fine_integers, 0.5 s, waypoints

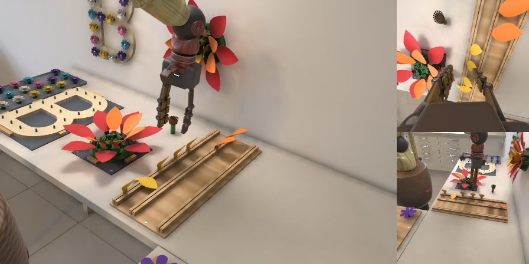R 636 -29 130, -6 8 -100, 42 -90 -10, 54. Base. Camera 53 -737 647, 59 62 -51, 74 -66 6
63581,-2900,12988,-29783,-6657,689,5389,0,0,0

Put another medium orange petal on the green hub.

69954,-7315,12720,-29506,7780,113,5392,17,8,1
